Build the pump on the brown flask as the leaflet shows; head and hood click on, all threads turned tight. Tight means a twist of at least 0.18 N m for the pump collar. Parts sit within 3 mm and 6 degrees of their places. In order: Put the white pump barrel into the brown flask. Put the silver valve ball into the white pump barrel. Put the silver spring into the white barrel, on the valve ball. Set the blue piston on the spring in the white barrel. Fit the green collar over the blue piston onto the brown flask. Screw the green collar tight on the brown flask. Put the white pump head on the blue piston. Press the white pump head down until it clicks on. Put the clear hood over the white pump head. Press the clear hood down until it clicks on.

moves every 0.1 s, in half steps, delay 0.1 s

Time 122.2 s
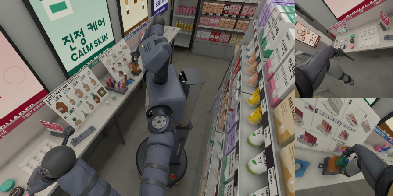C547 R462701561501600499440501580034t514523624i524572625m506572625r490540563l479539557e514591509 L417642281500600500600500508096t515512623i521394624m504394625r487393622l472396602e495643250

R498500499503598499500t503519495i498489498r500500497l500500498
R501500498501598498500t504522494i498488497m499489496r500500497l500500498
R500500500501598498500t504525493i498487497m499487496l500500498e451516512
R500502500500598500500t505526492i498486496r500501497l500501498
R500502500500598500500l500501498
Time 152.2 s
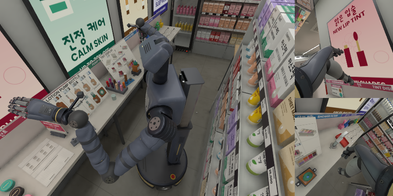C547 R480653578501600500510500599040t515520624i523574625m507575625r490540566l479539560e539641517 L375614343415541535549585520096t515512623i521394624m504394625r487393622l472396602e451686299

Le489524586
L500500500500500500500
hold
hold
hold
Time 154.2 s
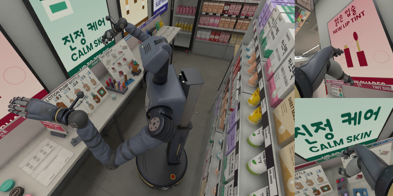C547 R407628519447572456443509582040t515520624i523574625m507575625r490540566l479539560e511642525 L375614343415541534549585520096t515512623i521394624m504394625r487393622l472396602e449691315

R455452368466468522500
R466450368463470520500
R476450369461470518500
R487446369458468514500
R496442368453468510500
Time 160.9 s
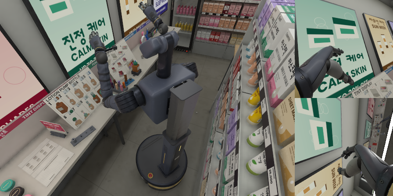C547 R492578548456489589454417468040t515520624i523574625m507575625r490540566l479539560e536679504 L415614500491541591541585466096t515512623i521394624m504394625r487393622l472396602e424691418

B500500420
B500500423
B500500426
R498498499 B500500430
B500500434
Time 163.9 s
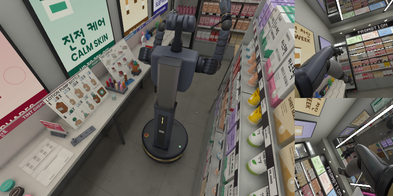C547 R649578574547490588447417518040t515520624i523574625m507575625r490540566l479539560e639679508 L565614609568541560496585447096t515512623i521394624m504394625r487393622l472396602e505691552

R498496495500500500500 B527499482
R494494493 L492496493 B516499489
L492496493
hold
hold
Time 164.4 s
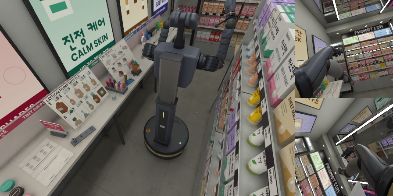C547 R658578579551490585448417521040t515520624i523574625m507575625r490540566l479539560e647678513 L576614617571541557494585447096t515512623i521394624m504394625r487393622l472396602e516691565

hold
hold
R501502503
hold
hold
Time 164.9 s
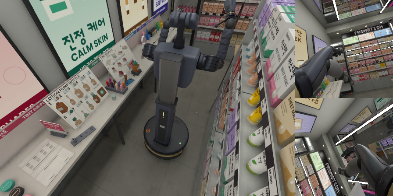C547 R658578578551490585448417521040t515520624i523574625m507575625r490540566l479539560e647678513 L576614616571541557494585447096t515512623i521394624m504394625r487393622l472396602e516691565

R506516513494500504500t500497500i500502500m500502500 B500500500
R515538529488498508500
R522560544484498513500t500498500
R526574550482498515500e508520478
R526580550479498516500e514520475
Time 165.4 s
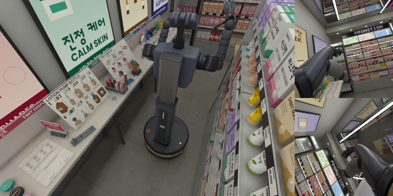C547 R661587585551501586454416528044t515517624i523576625m507577625r490540566l479539560e646681513 L576614616571541557494585447096t515512623i521394624m504394625r487393622l472396602e516691565

R526582544479498518500
R523584543479500518500
R521584542479500516500
R520586539477500515500
R522588534479500516500
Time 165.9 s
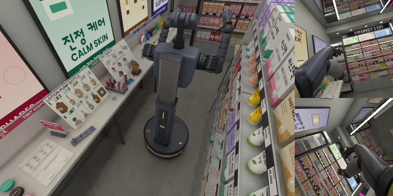C547 R668611597548525584467417544044t515517624i523576625m507577625r490540566l479539560e646687508 L576614616571541557494585447096t515512623i521394624m504394625r487393622l472396602e516691565

R521592529479500516500e484522492
R517594528479500516500
R514594525479502516500
R513594522479502516500e509514476
R515594518479502516500e512514473
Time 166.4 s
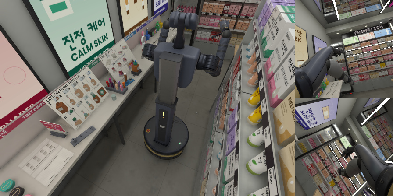C547 R673637604543548577479422560044t515517624i523576625m507577625r490540566l479539560e642692505 L576614616571541557494585447096t515512623i521394624m504394625r487393622l472396602e516691565

R514594514481502516500
R511596511481502516500
R510598508479504516500
R509598505479504516500
R507596503479504516500
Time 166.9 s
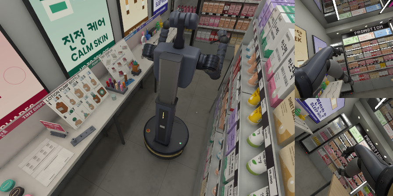C547 R676664607536567565492433573044t515517624i523576625m507577625r490540566l479539560e642697500 L576614616571541557494585447096t515512623i521394624m504394625r487393622l472396602e516691565

R507594498480504514500
R505596493480504514500
R503598491480504514500
R502600488481504516500
R501600485481506516500e481518489
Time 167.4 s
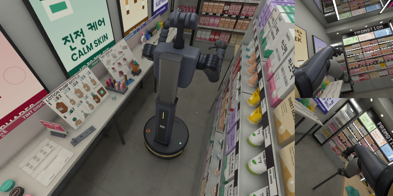C547 R677690606527582550503447585044t515517624i523576625m507577625r490540566l479539560e640701496 L576614616571541557494585447096t515512623i521394624m504394625r487393622l472396602e516691565

R501598481480506514500e486516486
R499594478481506512500e507510477
R499594474481506512500e512510474
R498594471480506514500
R497594469480506514500
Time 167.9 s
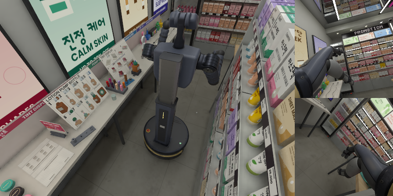C547 R676717599518592534514464592044t515517624i523576625m507577625r490540566l479539560e639705491 L576614616571541557494585447096t515512623i521394624m504394625r487393622l472396602e516691565

R495592468481506512500
R492592463481506512500
R491590460481508512500
R493588457479508511500
R491586454479508511500
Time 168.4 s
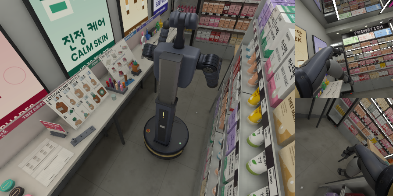C547 R674742589508598515523483596044t515517624i523576625m507577625r490540566l479539560e636709486 L576614616571541557494585447096t515512623i521394624m504394625r487393622l472396602e516691565

R490584453481508512500
R491568460484506509500
R492548469487504506500
R496524483
hold
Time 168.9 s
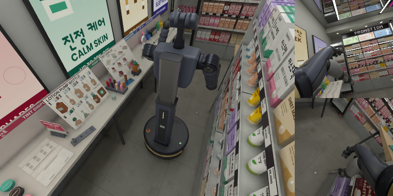C547 R672760578500600500529500596044t515517624i523576625m507577625r490540566l479539560e633711482 L576614616571541557494585447096t515512623i521394624m504394625r487393622l472396602e516691565

hold
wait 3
R500502500 L500504500
R500508500e497510501 L500510500e500510500
R500516500e497518501 L500516500e499516502
R500524500e499526502 L500522500e501522503
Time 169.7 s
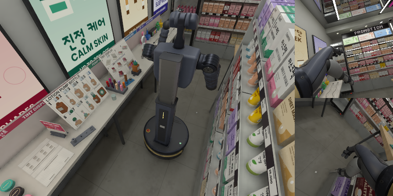C547 R672761578500600500529500596044t515517624i523576625m507577625r490540566l479539560e633712482 L576615616571541557494585448096t515512623i521394624m504394625r487393622l472396602e516692565

R500528500e500530500 L500528500e502528501
R500534500e500536500 L500534500e502536501
R500540500e500540500 L500540500e500540500
R500548500e500542500 L500546500e499546497
R500552500e499542502 L500552500e496550494
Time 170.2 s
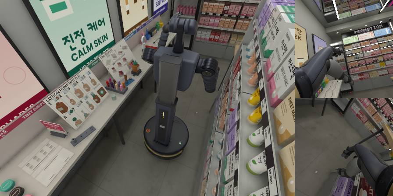C547 R672770578500600500529500596044t515517624i523576625m507577625r490540566l479539560e633721482 L576623616571541557494585447096t515512623i521394624m504394625r487393622l472396602e516701565

R500548500e499542502 L500548500e498548495
R500544500e500542500 L498544499e499544497
R500540500e500542500 L498540499e500542500
R500540500e500542500 L500540500e499540502
R500540500e500542500 L500540500e499540502
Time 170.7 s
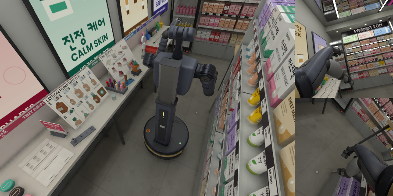C547 R672783578500600500529500596044t515517624i523576625m507577625r490540566l479539560e633732482 L576636616571541557494585447096t515512623i521394624m504394625r487393622l472396602e515713564

R500542500e500542500 L500542500e500542500
R500542500e500542500 L500544500e501544498
R500540500e500542500 L500540500e502542501
R500542500e500542500 L500540500e500542500
R500540500e500542500 L501540498e500540500
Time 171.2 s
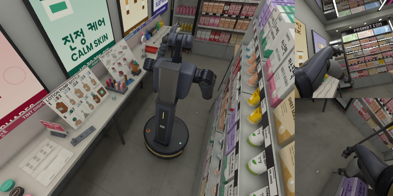C547 R672794578500600500529500596044t515517624i523576625m507577625r490540566l479539560e633743482 L576647616571541557494585447096t515512623i521394624m504394625r487393622l472396602e515724564

R498540499e500542500 L501540498e500540500
R498538499e500542500 L498538499e499540502
R500542500e500542500 L498542499e500542500
R500542500e500542500 L500544500e500542500
R500542500e500542500 L500542500e500542500
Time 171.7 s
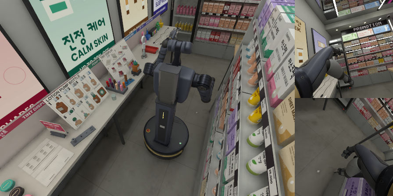C547 R672805578500600500529500596044t515517624i523576625m507577625r490540566l479539560e633755482 L576658616571541557494585447096t515512623i521394624m504394625r487393622l472396602e515736564

R500544500e500542500 L500542500e500542500
R500542500e500542500 L500542500e500542500
R500540500e500542500 L500542500e500542500
R500538500e500542500 L500540500e501540503
R500542500e500542500 L500542500e500542500
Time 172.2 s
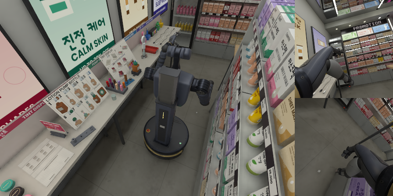C547 R672816578500600500529500596044t515517624i523576625m507577625r490540566l479539560e633766482 L576670616571541557494585447096t515512623i521394624m504394625r487393622l472396602e515747564

R500542500e500542500 L500542500e500542500
R500544500e500542500 L500542500e500542500
R500540500e500542500 L500540500e500540500
R500542500e500542500 L500542500e500542500
R500542500e500542500 L500542500e500542500
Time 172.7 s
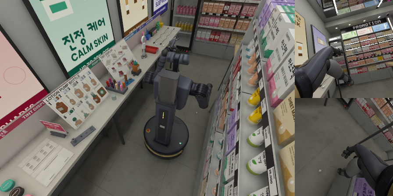C547 R672828578500600500529500596044t515517624i523576625m507577625r490540566l479539560e633777482 L576681616571541557494585447096t515512623i521394624m504394625r487393622l472396602e515758564

R500540500e500542500 L500540500e500540500
R500538500e500540500 L500538500e500540500
R500540500e500540500 L498540499e500540500
R500542500e500542500 L498542499e500542500
R500542500e500542500 L500544500e500542500
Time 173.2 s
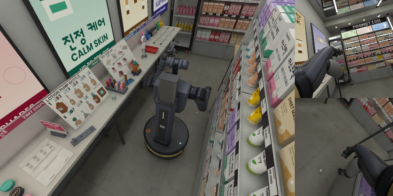C547 R672839578500600500529500596044t515517624i523576625m507577625r490540566l479539560e633788482 L576692616571541557494585447096t515512623i521394624m504394625r487393622l472396602e515769564

R500542500e500542500 L501542498e500542500
R500542500e500542500 L501542498e500542500
R500540500e500542500 L500540500e499540502
R500540500e500542500 L500540500e501540503
R500540500e500542500 L500538500e501540503
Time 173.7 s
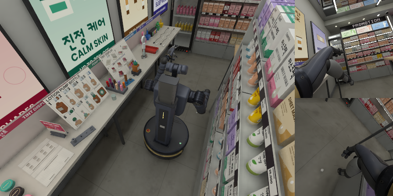C547 R672850578500600500529500596044t515517624i523576625m507577625r490540566l479539560e633800483 L576704616571541557494585447096t515512623i521394624m504394625r487393622l472396602e515781564

R501536498e501542498 L500536500e503538503
R501530498e501542498 L500530500e504534506
R500524500e501532498 L500524500e502526505
R500518500e500520500 L500518500e499518502
R500510500e500510500 L498510499e498512499
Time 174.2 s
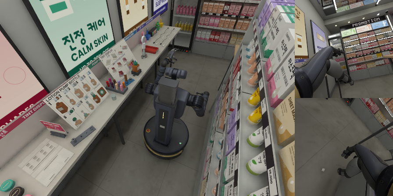C547 R672859578500600500529500596044t515517624i523576625m507577625r490540566l479539560e633810482 L576712616571541557494585447096t515512623i521394624m504394625r487393622l472396602e516790565

L498506499
L500502500
hold
hold
hold
R500504500 L500504500
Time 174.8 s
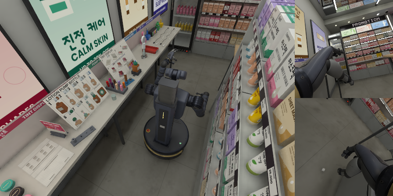C547 R672860578500600500529500596044t515517624i523576625m507577625r490540566l479539560e633812482 L576714616571541557494585447096t515512623i521394624m504394625r487393622l472396602e516791565

R500510500e500510500 L500510500e500510500
R500520500e500522500 L500520500e500520500
R498530499e500532500 L500530500e500530500
R500538500e500538500 L500538500e500538500
R500546500e500542500 L500546500e499546497
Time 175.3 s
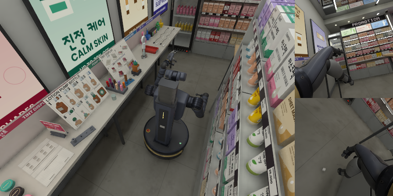C547 R672865578500600500529500596044t515517624i523576625m507577625r490540566l479539560e633815482 L576719616571541557494585447096t515512623i521394624m504394625r487393622l472396602e516795565

R500554500e499542502 L500554500e496552492
R500550500e499540502 L500550500e498548495
R500542500e500542500 L500542500e498542499
R500538500e500542500 L500540500e499540502
R500542500e500542500 L500542500e500542500
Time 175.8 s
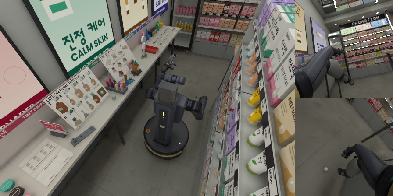C547 R672878578500600500529500596044t515517624i523576625m507577625r490540566l479539560e633827482 L576732616571541557494585447096t515512623i521394624m504394625r487393622l472396602e515808564

R500544500e500542500 L500542500e501544498
R500540500e500542500 L498540499e502540501
R500540500e500542500 L498542499e500542500
R500540500e500542500 L500540500e499540502
R500542500e500542500 L500542500e500542500
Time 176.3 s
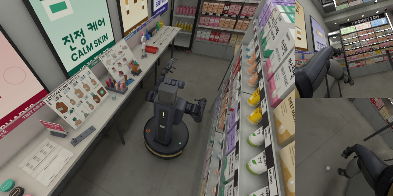C547 R672889578500600500529500596044t515517624i523576625m507577625r490540566l479539560e633838482 L576743616571541557494585447096t515512623i521394624m504394625r487393622l472396602e515819564

R500540500e500542500 L500540500e502540501
R500542500e500542500 L500542500e500542500
R500542500e500542500 L500542500e500542500
R500542500e500542500 L500542500e500542500
R500542500e500542500 L500540500e500542500
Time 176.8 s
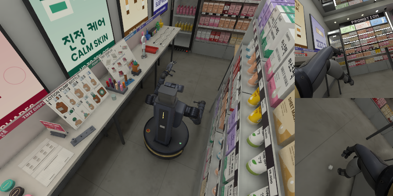C547 R672901578500600500529500596044t515517624i523576625m507577625r490540566l479539560e633849482 L576754616571541557494585447096t515512623i521394624m504394625r487393622l472396602e515830564

R500540500e500542500 L501540498e500540500
R500540500e500542500 L500542500e500542500
R500540500e500542500 L500540500e500540500
R500540500e500542500 L500540500e500540500
R500540500e500542500 L500540500e500540500
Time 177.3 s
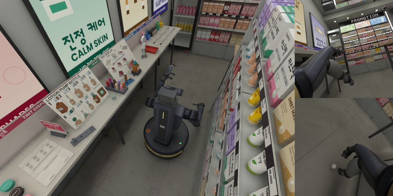C547 R672912578500600500529500596044t515517624i523576625m507577625r490540566l479539560e633860482 L576765616571541557494585447096t515512623i521394624m504394625r487393622l472396602e515841564

R500538500e500542500 L500538500e501540503
R500532500e501542498 L500532500e504534506
R500522500e503534499 L500522500e504524506
R500512500e500518500 L500514500e501514503
R500504500
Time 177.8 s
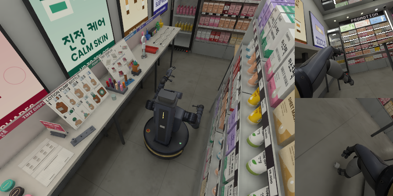C547 R672920578500600500529500596044t515517624i523576625m507577625r490540566l479539560e633871482 L576774616571541557494585447096t515512623i521394624m504394625r487393622l472396602e516851565

hold
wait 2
Rt500499500i500501500m500499500
Rt500494501i499508501m499490496
Rt500484501i496518501m498478482
Rt500476500i494524499m499471464
